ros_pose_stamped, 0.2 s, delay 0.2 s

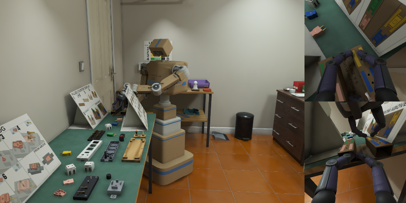R 503 24 18, 79 61 1, 60 -77 -24, 0, tips 0 -7 145, 0 8 145. L 614 38 48, 68 20 -70, 28 -96 0, 11, tips 0 14 146, 0 -14 147. Base. Camera 1580 1736 587, -61 -75 -24, -78 63 0
right_pose: {position: {x: 0.5030, y: 0.0241, z: 0.0183}, orientation: {x: -0.689, y: -0.148, z: -0.639, w: 0.309}}
right_gripper: {position: 0.0000}
right_thumb: {thumb_x: 0.0000, thumb_y: -0.0071, thumb_z: 0.1448}
right_index: {index_x: 0.0000, index_y: 0.0081, index_z: 0.1449}
left_pose: {position: {x: 0.6143, y: 0.0377, z: 0.0479}, orientation: {x: -0.914, y: -0.130, z: -0.381, w: 0.053}}
left_gripper: {position: 0.0109}
left_thumb: {thumb_x: 0.0000, thumb_y: 0.0135, thumb_z: 0.1465}
left_index: {index_x: 0.0000, index_y: -0.0140, index_z: 0.1469}
base: {forward: 0.0000, left: 0.0000, turn_left: 0.000}

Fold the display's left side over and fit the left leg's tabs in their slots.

right_pose: {position: {x: 0.5028, y: 0.0239, z: 0.0180}, orientation: {x: -0.698, y: -0.108, z: -0.619, w: 0.345}}
right_gripper: {position: 0.0001}
right_thumb: {thumb_x: 0.0000, thumb_y: 0.0089, thumb_z: 0.1358}
right_index: {index_x: 0.0000, index_y: -0.0149, index_z: 0.1319}
left_pose: {position: {x: 0.6143, y: 0.0395, z: 0.0435}, orientation: {x: -0.915, y: -0.130, z: -0.378, w: 0.057}}
left_gripper: {position: 0.0134}
left_thumb: {thumb_x: 0.0000, thumb_y: 0.0161, thumb_z: 0.1478}
left_index: {index_x: 0.0000, index_y: -0.0138, index_z: 0.1465}
base: {forward: -0.0001, left: -0.0002, turn_left: 0.000}
